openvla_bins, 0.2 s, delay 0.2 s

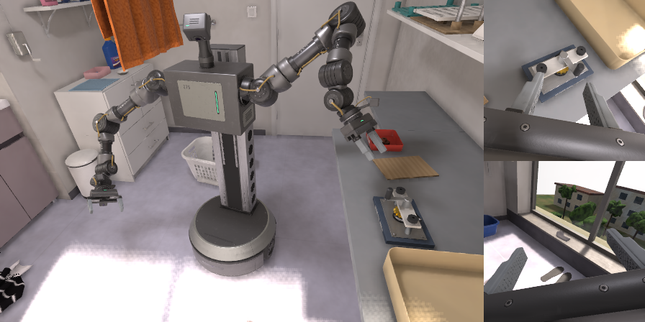R -590 212 1202, 48 52 -70, -81 -4 -59, 110. L 421 -27 862, 51 85 -16, -79 38 -48, 55. Base. Camera 1514, -7 -83 -56

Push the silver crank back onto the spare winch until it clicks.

done
